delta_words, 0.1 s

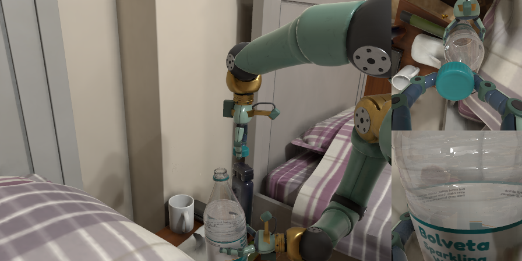R 65 421 530, -97 8 22, 22 1 98, 77, tips 0 -34 98, 0 54 91. L 87 230 550, 0 100 0, -33 0 -94, 24, tips 0 16 96, 0 -19 96. Camera 605, 0 32 95, 100 0 0

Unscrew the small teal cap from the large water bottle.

R left 7 down 4 near 2 tipaway 0 close 15t500542483i500428479 L right 0 close 14t500473485i500539472
